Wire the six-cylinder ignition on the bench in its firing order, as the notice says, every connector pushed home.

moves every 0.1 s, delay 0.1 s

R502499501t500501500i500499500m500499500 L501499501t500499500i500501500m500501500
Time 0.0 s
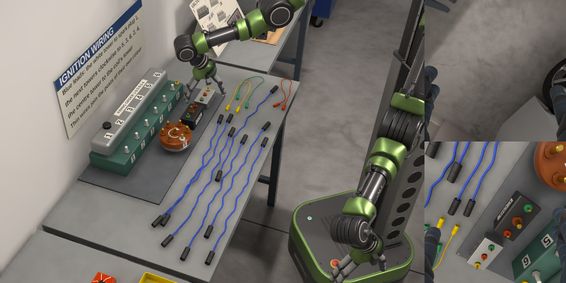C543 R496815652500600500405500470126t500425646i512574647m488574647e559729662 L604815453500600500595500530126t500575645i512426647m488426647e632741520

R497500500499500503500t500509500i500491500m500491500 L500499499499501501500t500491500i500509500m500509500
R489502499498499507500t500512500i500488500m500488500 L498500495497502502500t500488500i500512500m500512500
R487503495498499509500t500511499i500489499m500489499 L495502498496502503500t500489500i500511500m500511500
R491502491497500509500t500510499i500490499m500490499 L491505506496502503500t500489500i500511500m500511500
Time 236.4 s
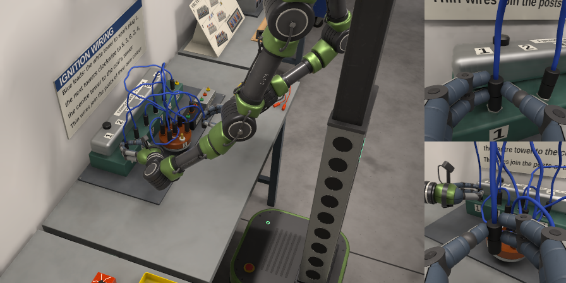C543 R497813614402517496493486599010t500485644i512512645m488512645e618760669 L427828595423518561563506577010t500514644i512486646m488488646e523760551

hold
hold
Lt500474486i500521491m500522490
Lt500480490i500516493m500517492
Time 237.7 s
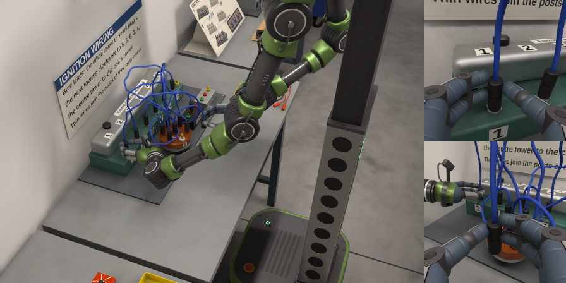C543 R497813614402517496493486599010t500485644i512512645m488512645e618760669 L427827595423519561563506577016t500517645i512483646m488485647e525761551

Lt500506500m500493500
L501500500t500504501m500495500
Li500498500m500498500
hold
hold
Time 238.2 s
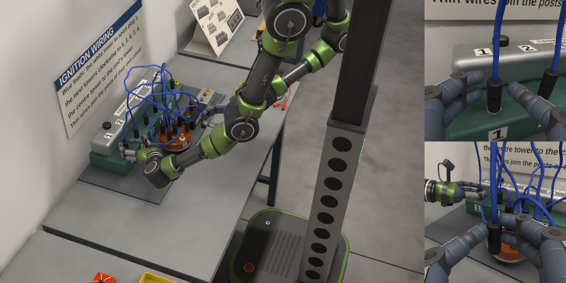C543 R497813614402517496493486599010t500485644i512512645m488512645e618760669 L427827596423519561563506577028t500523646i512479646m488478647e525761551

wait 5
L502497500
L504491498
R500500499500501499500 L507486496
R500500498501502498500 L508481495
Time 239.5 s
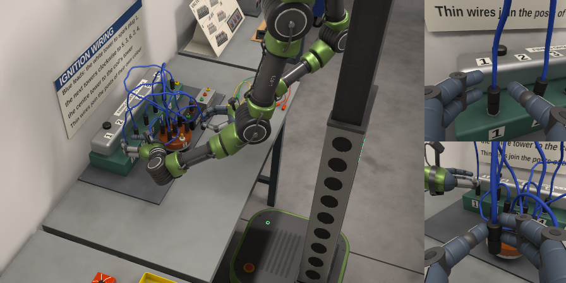C543 R496815613403523501497483598010t500485644i512512645m488512645e617760670 L430821593423519561563506577028t500523646i512478647m488478647e534763552

R492497490501517499500 L527488479
R493496490500517500500 L527490479
R495499491499517501500 L527491479
R495501490498518503500 L532492475
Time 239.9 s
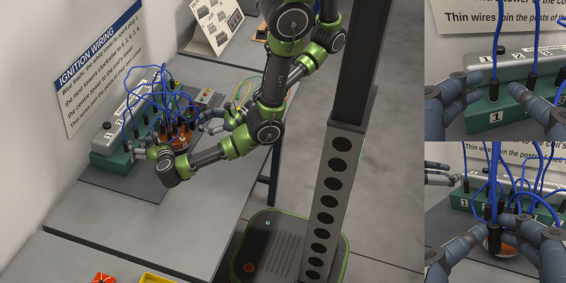C543 R493814610405525518514481597010t500485644i512512645m488512645e609762670 L438817587423519561563506577028t500523646i512478647m488478647e543764552

R494503490496520505500 L538493470502499502500
R493502490495521508500 L544494465506497506500
R488502495495518508500 L546496462509495510500
R478502503496512506500 L547499461512493513500
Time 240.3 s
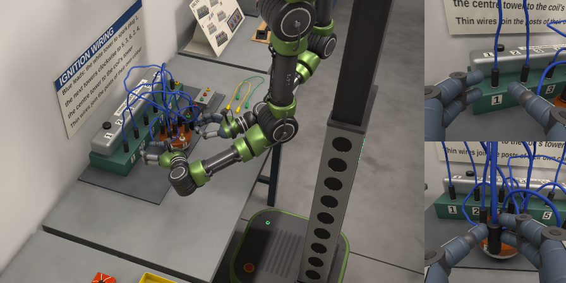C543 R491815608410521538535486593010t500485644i512512645m488512645e600764664 L450815577422515560562505579028t500523646i512478647m488478647e553765554

R469504511 L544500463513491515500
R464505517499503501500 L541501467514489515500
R467506517 L534500473512489513500
R476507513 L527500480510491510500
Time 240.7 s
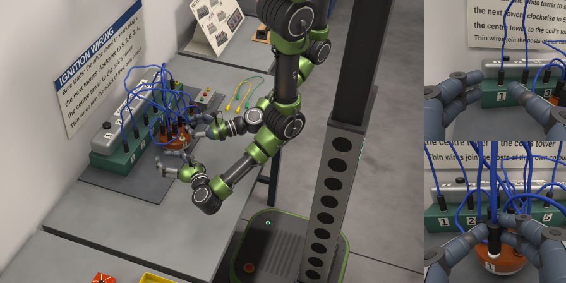C543 R481817611412518544543490590010t500485644i512512645m488512645e593765656 L463815565416494553553503585028t500523646i512478647m488478647e558764557

R486507508 L518500486507494507500
hold
L505499496501498502500
hold
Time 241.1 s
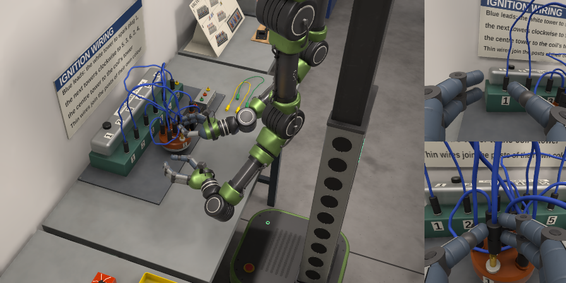C543 R476819614412519545543490590010t500485644i512512645m488512645e590765654 L469815560413484547547500588028t500523646i512478647m488478647e558764558

hold
hold
hold
hold
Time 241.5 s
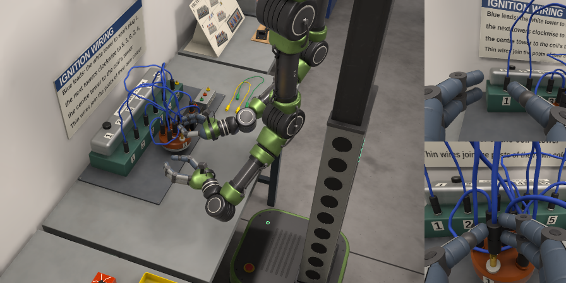C543 R476819614412519544543490590010t500485644i512512645m488512645e590765654 L469815560413484546547500588028t500523646i512478647m488478647e558764559

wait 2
R501504500499500500500
R501507499498500500500
R501509499
R501509499
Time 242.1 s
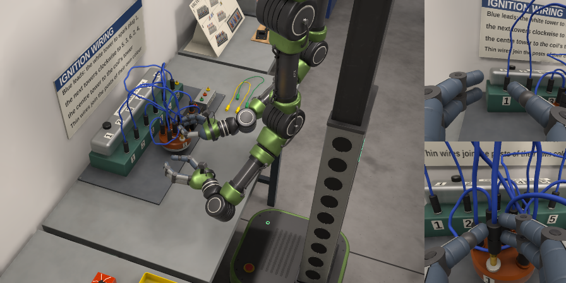C543 R476820614412519544543490590010t500485644i512512645m488512645e590765653 L469815560413484546547500588028t500523646i512478647m488478647e558764559

R501508500499500500500
R501507500
R501507501
R501508501
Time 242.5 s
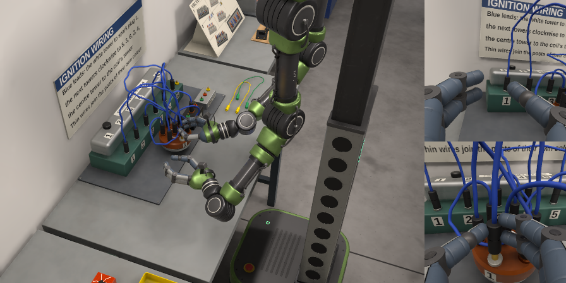C543 R476823613412520544543492590010t500485644i512512645m488512645e589765652 L469815560413484546547500588028t500523646i512478647m488478647e558764559

R501510501
R501513500t500519492i500482491m500483492
R501513500t500522490i500480490m500481491
R501514500t500524488i500478489m500479490
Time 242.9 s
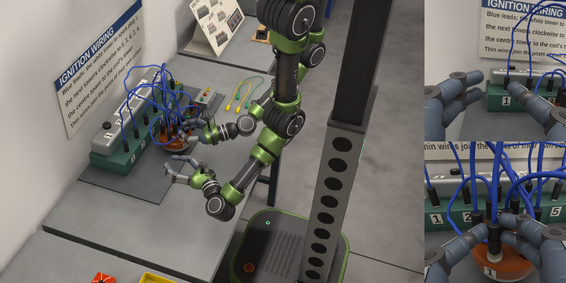C543 R476825613412519544543492590010t500485644i512512645m488512645e587764651 L469815560413484546547500588028t500523646i512478647m488478647e558764559

R502515501i500478488
R501516501t500526486i500480491m500480491
R501512501
R501511501
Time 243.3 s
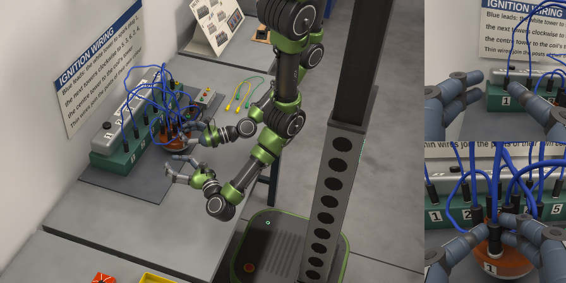C543 R476827613412518544544492590010t500486644i512513645m488512645e585764649 L469814560413484546547500588028t500523646i512478647m488478647e558764559

R501508502
R500505502
R500501502
R500499502
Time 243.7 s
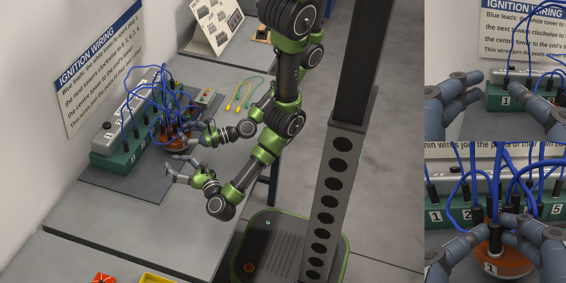C543 R476827613412518544544492590010t500486643i512513645m488513645e585764649 L470814560413484546547500588028t500523646i512478647m488478647e558764558

R500498502
hold
hold
hold
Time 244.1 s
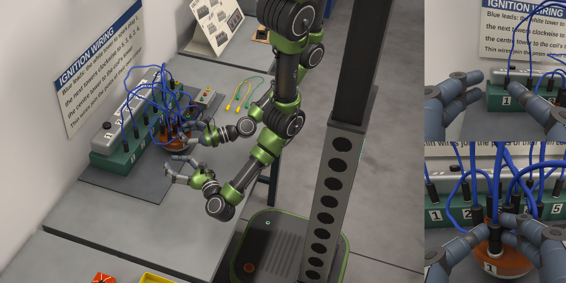C543 R476827613412520544543492590010t500486644i512513645m488513645e586765650 L469815560413484546547500588028t500523646i512478647m488478647e558764559

R500499501
hold
Rt500513494i500489496m500489496
Rt500499500i500499500m500499500
R500499500t500499500i500501500m500501500
Rt500498500i500503500m500503500
Rt500498500i500504500m500504500
Rt500497500i500504500m500504500
hold
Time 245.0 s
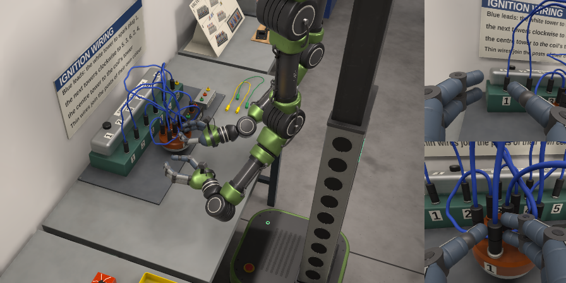C543 R476827613412520544543492590016t500482644i512515646m488516646e586764650 L469815560413484546547500588028t500523646i512478647m488478647e558764559

Ri500504500m500503500
Rt500498501m500503501
Rt500498501i500503501m500503501
Rt500497501i500502501
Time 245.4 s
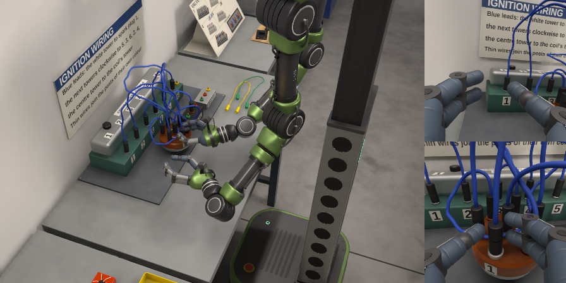C543 R476827613412520544543492590022t500480644i512520646m488519646e586764650 L469815560413484546547500588028t500523646i512478647m488478647e558764559

R501500500m500502500
R500500500
hold
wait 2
R502497500
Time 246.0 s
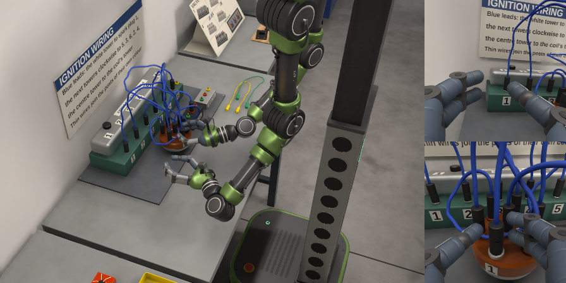C543 R476827613412520544543492590027t500477645i512521647m488522646e586764650 L469815560413484546547500588028t500523646i512478647m488478647e558764559

R505492498
R507487497
R508484497
R510482496
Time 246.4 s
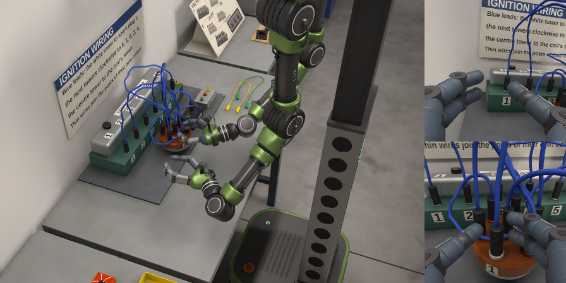C543 R477825612412520544543492590027t500477645i512521647m488522646e587765651 L469815560413484546547500588028t500523646i512478647m488478647e558764559

R514480495
R521481491
R530484486
R534490484501500502500
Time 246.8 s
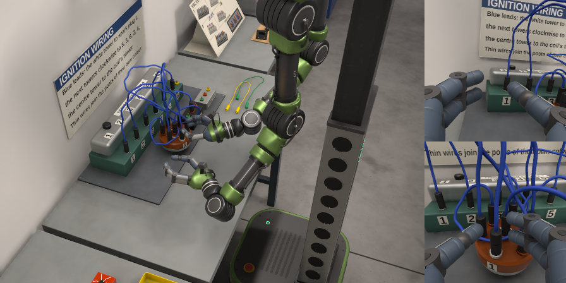C543 R482819610412520544543492590027t500477645i512521647m488522646e591765654 L469815560413484546547500588028t500523646i512478647m488478647e558764559

R534498485503500505500
R529504489504500507500
R522507493504500508500
R514506496
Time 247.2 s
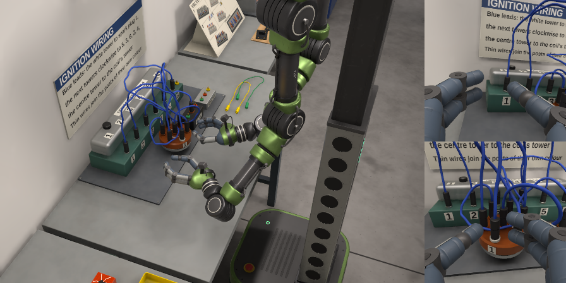C543 R492818606412514544544491590027t500477645i512521647m488522646e593765657 L469815560413484546547500588028t500523646i512478647m488478647e558764559

R507504498501499504500
hold
hold
hold
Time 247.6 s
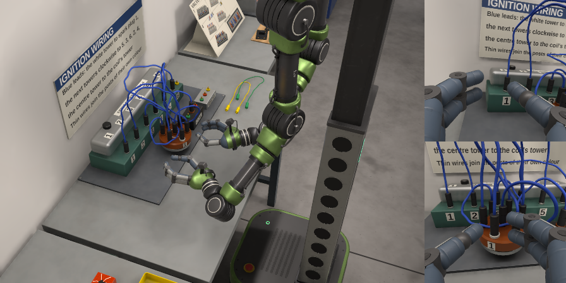C543 R494819605411510544543492590027t500477645i512521647m488522646e592765656 L469815560413484546547500588028t500523646i512478647m488478647e558764559

hold
B500499500
B500491500
B500478500
B500469500
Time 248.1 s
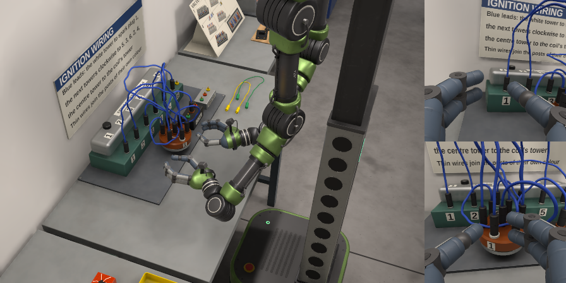C543 R494819606411510544543492590027t500477645i512521647m488522646e593765657 L469815560413484546547500588028t500523646i512478647m488478647e558764560

R504499506 B501473500
B501486499
hold
hold
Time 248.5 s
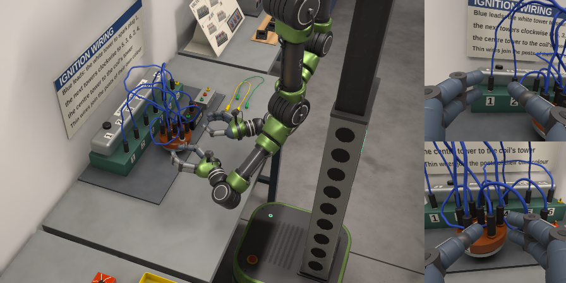C543 R500819618411510544543493590027t500477645i512521647m488522646e597765667 L474814573413484546547501588028t500523646i512478647m488478647e562764570

hold
hold
hold
hold
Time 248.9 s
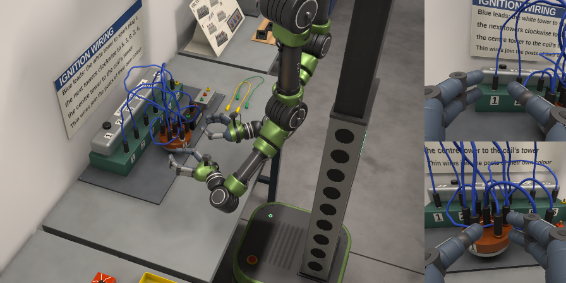C543 R498819614411510544543491590027t500477645i512521647m488522646e596765666 L472815569413484546547500588028t500523646i512478647m488478647e562764569

hold
hold
hold
hold
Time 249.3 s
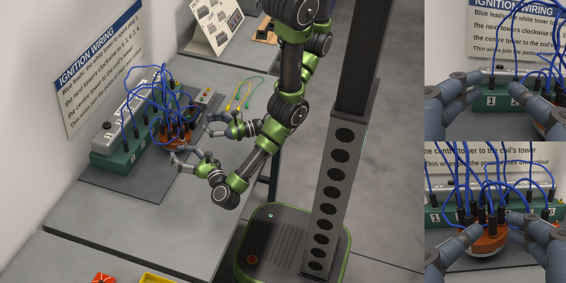C543 R499819616411510544543492590027t500477645i512521647m488522646e597765666 L473814571413484546547501588028t500523646i512478647m488478647e562764569

hold
hold
hold
R503501509497501499500i500499500
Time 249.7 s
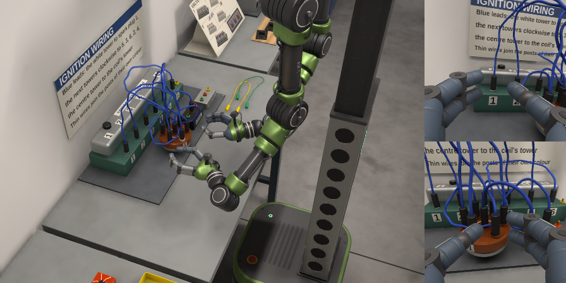C543 R498819615411510544543492590027t500477645i512521647m488522646e596765666 L473815570413484546547500588028t500523646i512478647m488478647e562764569

R505503518495501498500t500507498i500494498m500495498
R508507532490503496500t500502500i500497500m500497500
R512509543486504495500t500505499i500496499m500496499
R515510553482506494500t500513495i500490497m500490497
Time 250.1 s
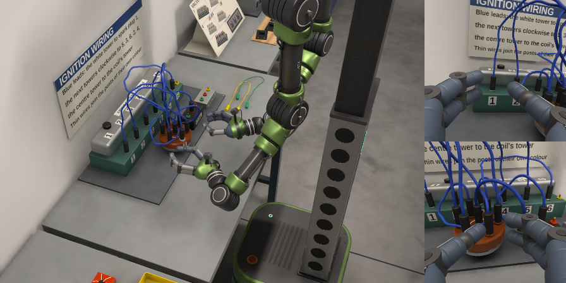C543 R499820620411514544544495590021t500481644i512518646m488519645e599765669 L473815571413484546547500588028t500523646i512478647m488478647e562764569

R517510558480506493500t500501500i500499500m500499500
R517509561479507493500t500506498i500495499m500495499
R517508561479508492500t500493503i500505502m500504502
R516507559479509492500
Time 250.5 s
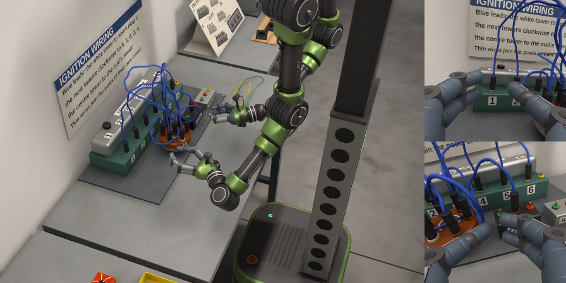C543 R504824638416530545550510586011t500486643i512513645m488515645e610763680 L473815571413484546547500588028t500523646i512478647m488478647e562764569

R515506556480510492500t500494503m500504502
R514505553481511491500
R514505550481511491500
R514503547481511490500
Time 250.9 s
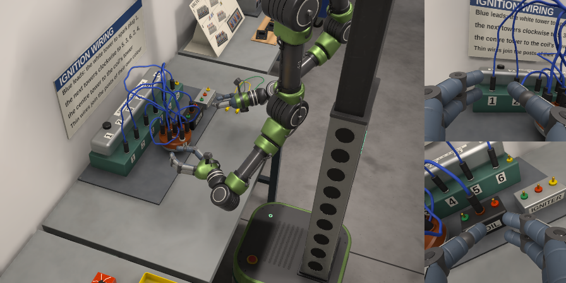C543 R509827657425548545560524576019t500481646i512517646m488518647e624759683 L473815571413484546547500588028t500523646i512478647m488478647e562764569

R514502544482511490500
R513500540482512490500
R513499537483512490500
R513498535483513489500
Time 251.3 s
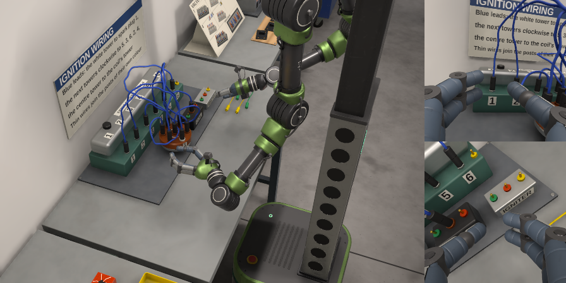C543 R513828671436565541572531562020t500481646i512517646m488518647e635756674 L473815571413484546547500588028t500523646i512478647m488478647e562764569

R513497533483513489500
R513497531484514488500
R514498530485514487500
R514499528485514487500
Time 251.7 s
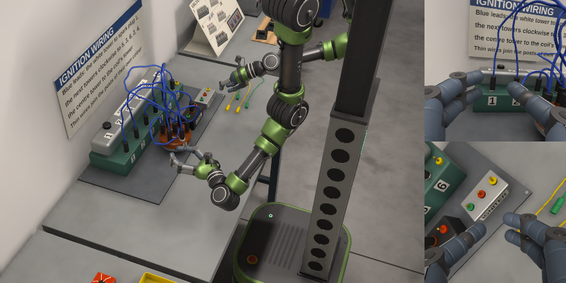C543 R517828681450579535583532545020t500481646i512517646m488518647e638755662 L473815571413484546547500588028t500523646i512478647m488478647e562764569

R513501527485515487500
R513504525485515487500
R512507523486515487500
R513511521486515487500
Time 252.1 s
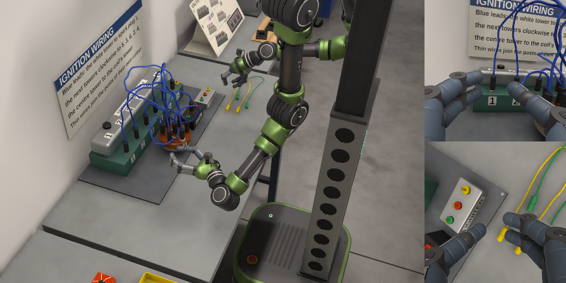C543 R522828690468591527593525526020t500481646i512517646m488518647e634756653 L473815571413484546547500588028t500523646i512478647m488478647e562764569

R512514519486515487500
R511518517486515487500
R510521516487515487500
R510522515487514487500
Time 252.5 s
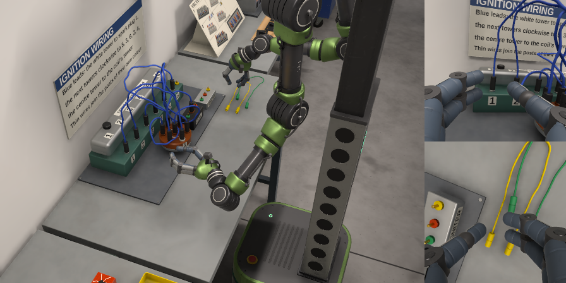C543 R526833696485598516599514507020t500481646i512517646m488518647e626759651 L473815571413484546547500588028t500523646i512478647m488478647e562764569

R509521513488513488500
R507517511490511490500
R506513508493509493500
hold
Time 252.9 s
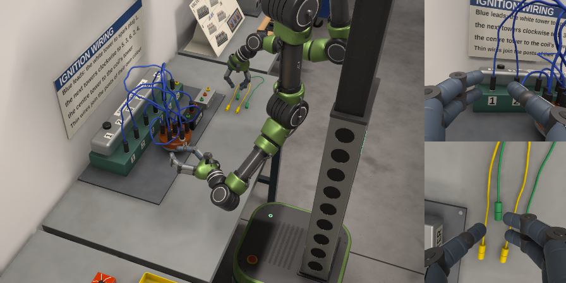C543 R529840700500600503600501491020t500481646i512517646m488518647e618761653 L473815571413484546547500588028t500523646i512478647m488478647e562764569

R503503502498503498500
hold
R501500500
hold
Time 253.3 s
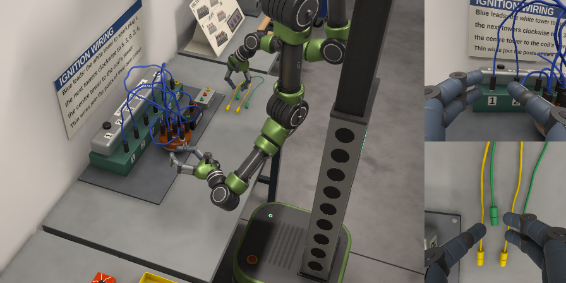C543 R530842701503600499599496486020t500481646i512517646m488518647e615762654 L473815571413484546547500588028t500523646i512478647m488478647e562764569

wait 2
R499505495t500501500
R498511489500501500500t500505498i500498499m500497499
R497519483500502500500t500502500i500499500m500498500
R496523482501502500500t500504499i500498500m500497499
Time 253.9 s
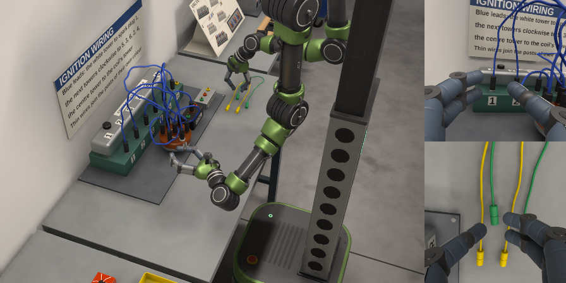C543 R530843700504600499599496486018t500482645i512517646m488518647e615762654 L473815571413484546547500588028t500523646i512478647m488478647e562764569

R497524486501502500500t500506498i500495499m500495499
R498522492t500499500i500500501m500500501
R501516501t500497501i500501501m500501501
R502510508
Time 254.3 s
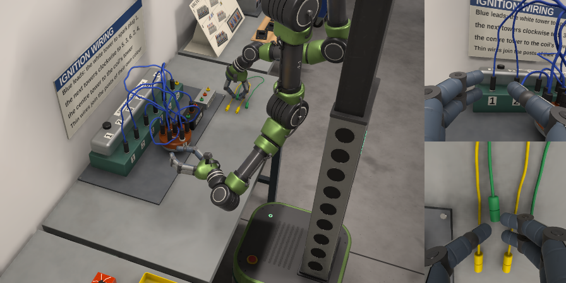C543 R528851695504600500599496484010t500487644i512514646m488514646e615762656 L473815571413484546547500588028t500523646i512478647m488478647e562764569

R504504513
R504502515
R505502515
R505502514
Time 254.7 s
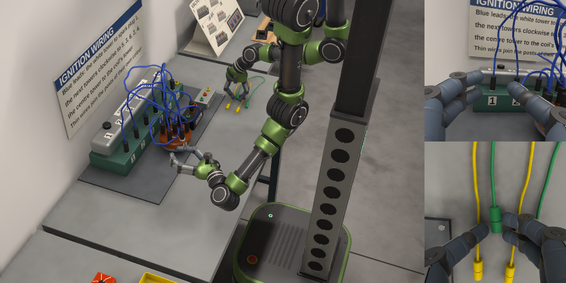C543 R529853698503600500599497483015t500484645i512516647m488515647e613763656 L473815571413484546547500588028t500523646i512478647m488478647e562764569

R504501511t500498501
hold
hold
hold
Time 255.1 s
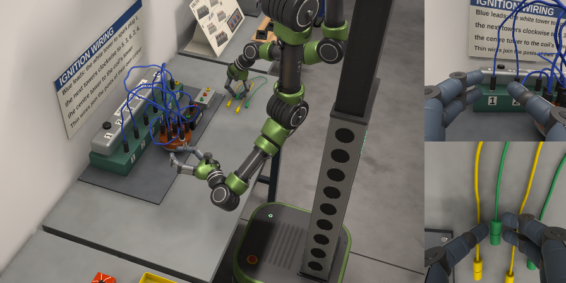C543 R530853702503600500599497483015t500484645i512516647m488515647e612763656 L473815571413484546547500588028t500523646i512478647m488478647e562764569

Rt500498501
hold
hold
R501502501500502499500t500498501
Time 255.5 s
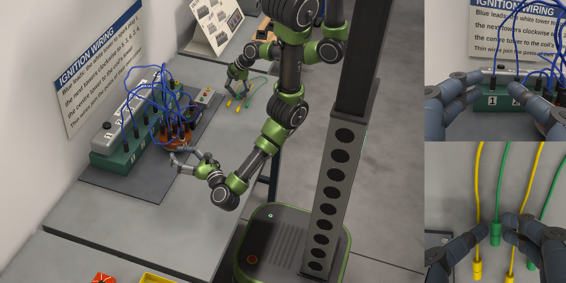C543 R530853702503600500599497483015t500484645i512516647m488515647e612763656 L473815571413484546547500588028t500523646i512478647m488478647e562764569

R501502501500504499500
R501502500500507499500
R501502500499509499500t500497502
R501502500499509500500
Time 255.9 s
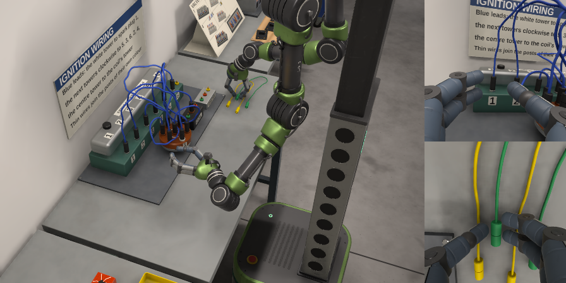C543 R530853702504600500598496479015t500484645i512516647m488515647e612763656 L473815571413484546547500588028t500523646i512478647m488478647e562764569

R502502500500507500500
R502502500500505500500
hold
R501502501500501499500t500497501
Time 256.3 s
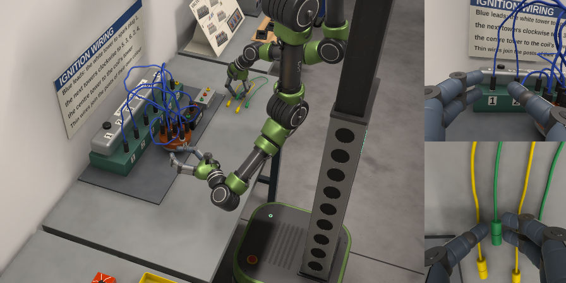C543 R530853702503600499596497472015t500483646i512516647m488515647e613763656 L473815571413484546547500588028t500523646i512478647m488478647e562764569

hold
hold
Rt500496500
hold
